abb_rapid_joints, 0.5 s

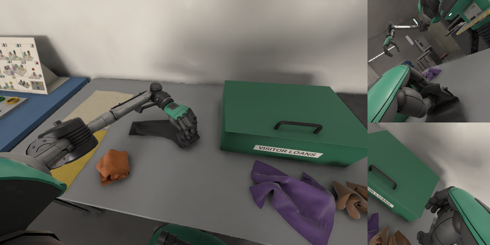R joints 80 99 -49 120 97 -71 12, 427 -374 283, 0 0 -100, 98 21 0, 47, tips 15 16 124, 21 78 125, 4 78 125, -13 78 122, -27 80 109. L joints 55 38 -53 65 132 -98 -100, 448 139 49, -30 -55 -78, 37 69 -63, 1, tips 16 -43 122, 21 -60 125, 3 -59 125, -13 -55 122, -28 -56 110. Torso joints 230. Base. Head 19 40. Camera 141 28 479, 62 25 -74, 32 -95 -5
T_ROB_R: MoveAbsJ [79.7,99.2,-49.5,120.4,96.6,-71.4,12.1], vmax, fine, tool0;
T_ROB_R: g_MoveTo 46.7;
T_ROB_R: Set_thumb [14.5,16.1,124.5];
T_ROB_R: Set_index [21.0,77.8,125.4];
T_ROB_R: Set_middle [4.2,77.7,124.9];
T_ROB_R: Set_ring [-13.0,77.9,121.9];
T_ROB_R: Set_little [-27.4,79.9,109.5];
T_ROB_L: MoveAbsJ [55.3,38.4,-52.7,64.7,132.2,-98.4,-99.8], vmax, fine, tool0;
T_ROB_L: g_MoveTo 1.0;
T_ROB_L: Set_thumb [16.3,-43.3,121.5];
T_ROB_L: Set_index [20.8,-59.6,125.4];
T_ROB_L: Set_middle [3.4,-59.1,124.8];
T_ROB_L: Set_ring [-12.9,-54.6,122.0];
T_ROB_L: Set_little [-27.7,-56.2,109.5];
Set_torso [229.5];
Set_base [0.0,0.0,0.0];
Set_head [19.0,40.1];

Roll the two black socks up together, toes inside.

T_ROB_R: MoveAbsJ [79.7,99.3,-49.5,120.4,96.7,-71.4,12.1], vmax, fine, tool0;
T_ROB_R: g_MoveTo 46.8;
T_ROB_R: Set_thumb [14.6,15.9,124.5];
T_ROB_R: Set_middle [4.2,77.8,124.9];
T_ROB_R: Set_ring [-12.9,78.0,121.9];
T_ROB_R: Set_little [-27.4,80.0,109.5];
T_ROB_L: MoveAbsJ [55.5,35.7,-52.4,56.5,132.5,-102.5,-103.9], vmax, fine, tool0;
T_ROB_L: g_MoveTo 0.0;
T_ROB_L: Set_thumb [15.4,-39.4,122.5];
T_ROB_L: Set_index [20.8,-57.6,124.4];
T_ROB_L: Set_middle [4.4,-59.1,124.8];
T_ROB_L: Set_ring [-12.9,-59.6,122.0];
T_ROB_L: Set_little [-27.7,-61.2,109.5];
